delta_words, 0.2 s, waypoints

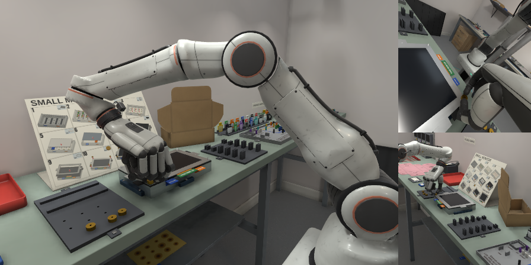R -138 297 596, 5 100 0, 96 -5 -27, 3, tips 23 48 154, 26 83 156, 9 62 99, -14 58 88, -30 56 80. Base. Camera 339, 0 25 97, 100 2 0

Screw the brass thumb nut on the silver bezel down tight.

R down 3 near 1 tipnear 1 cw 13 close 3t502503499i500497500m500500501r500500500l500500501 B500500500
